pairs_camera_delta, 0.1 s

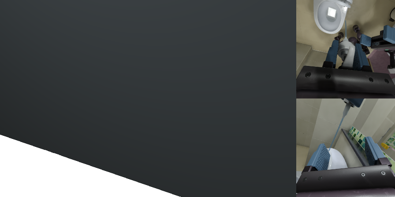R 124 68 1306, 77 10 -63, -61 -17 -77, 79. L 206 4 1220, 6 83 56, -94 -13 30, 32. Camera 911, -5 -83 -55

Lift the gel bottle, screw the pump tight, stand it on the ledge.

R: position x=-26 y=+2 z=+1 rotation rx=-10.4 ry=-7.9 rz=+10.2 grip=+15 | L: position x=-1 y=-13 z=-8 rotation rx=-1.4 ry=-15.2 rz=-10.5 grip=-32
